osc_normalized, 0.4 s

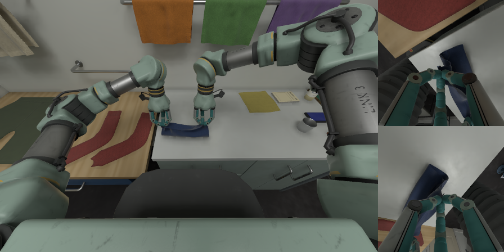R 474 -64 525, -18 -1 -98, -98 -2 18, 0, tips 0 -7 147, 9 6 147, -5 2 146. L 473 120 515, -19 -2 -98, 98 3 -19, 0, tips 0 8 145, 6 -2 143, -5 -3 143. Base. Head 0 52. Camera 102 0 970, 62 0 -79, 0 -100 0

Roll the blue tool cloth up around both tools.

[0.186, 0.001, -0.038, -0.002, 0.082, -0.019, 0.85, 0.000, 0.000, 0.000, 0.000, 0.000, 0.000, 0.000, 0.000, 0.000, 0.162, 0.001, -0.029, -0.003, 0.091, -0.019, 1.00, 0.000, 0.000, 0.000, 0.000, 0.000, 0.000, 0.000, 0.000, 0.000, 0.000, 0.000, 0.000, 0.000, 0.000]
